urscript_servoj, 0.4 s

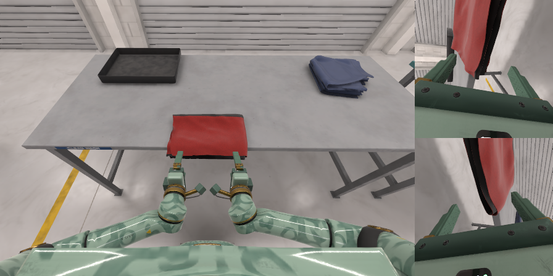R joints 22 30 -78 105 -24 -86 30, 415 -106 800, 93 0 -37, 37 0 93, 100. L joints 14 27 -68 105 -31 -78 21, 417 101 802, 93 -1 -37, -37 -1 -93, 100. Torso joints 350. Base. Head 0 54. Camera 135 0 1376, 58 0 -81, 0 -100 0
servoj([0.3760, 0.5187, -1.3660, 1.8369, -0.4212, -1.5066, 0.5180]) # right
rq_move(24) # right
servoj([0.2384, 0.4722, -1.1876, 1.8324, -0.5411, -1.3560, 0.3679]) # left
rq_move(23) # left
set_torso([0.350])
set_base([0.000, 0.000, 0.0000])
set_head([-0.0009, 0.9480])

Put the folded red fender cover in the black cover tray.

servoj([0.4723, 0.4810, -1.3778, 1.6997, -0.4181, -1.4229, 0.5491]) # right
servoj([0.3320, 0.4382, -1.1803, 1.7016, -0.5422, -1.2620, 0.3807]) # left
set_head([0.0011, 0.9480])
